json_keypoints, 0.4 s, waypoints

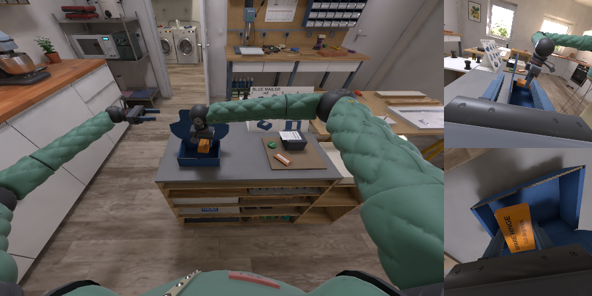R 725 79 876, 16 -1 -99, 14 99 1, 55. L 813 324 1007, -4 -100 0, -100 4 0, 56. Base. Camera 146 2 1429, 70 -2 -71, -3 -100 0
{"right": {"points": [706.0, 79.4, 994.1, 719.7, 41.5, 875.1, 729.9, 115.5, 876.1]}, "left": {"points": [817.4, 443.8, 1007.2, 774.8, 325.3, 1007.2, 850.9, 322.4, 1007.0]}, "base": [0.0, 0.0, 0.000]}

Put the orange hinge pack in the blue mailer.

{"right": {"points": [726.2, 145.9, 988.9, 741.7, 110.5, 870.2, 744.3, 179.5, 870.0]}, "left": {"points": [817.5, 444.7, 1007.0, 774.9, 326.3, 1006.8, 851.0, 323.4, 1006.7]}, "base": [0.0, -0.1, 0.000]}
